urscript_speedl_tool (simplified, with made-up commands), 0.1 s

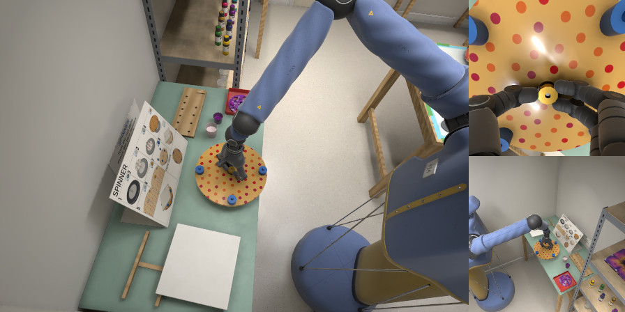R 53 1046 560, 0 100 0, -63 0 78, 20, tips 0 -23 158, 15 20 160, -15 19 160. Base. Camera 1114, 5 85 52, 100 -6 0

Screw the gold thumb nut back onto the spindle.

speedl(in_tool([0.000, 0.000, 0.000, 0.00, 0.00, 1.87]), a=5)
rq_move(228)
set_thumb([0.000, 0.026, -0.018])
set_index([0.000, -0.027, -0.017])
set_middle([0.000, -0.025, -0.011])
set_base([0.000, 0.000, 0.00])
